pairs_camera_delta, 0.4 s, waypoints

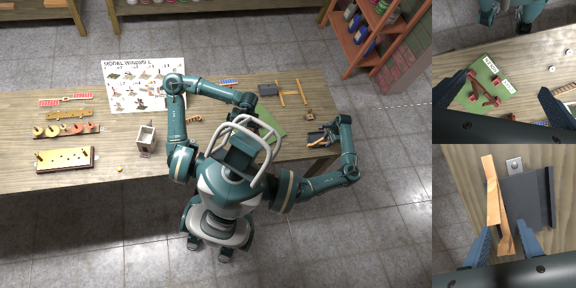R 608 -16 1667, -8 47 88, -16 -88 45, 40. L 110 -64 1337, -7 46 88, -96 -28 7, 110. Base. Camera 1472, 7 -46 -88

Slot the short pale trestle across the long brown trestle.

R: position x=-1 y=+8 z=+16 rotation rx=+0.1 ry=+0.1 rz=+0.0 | base forward=+0 left=+0 turn_left=+0.0
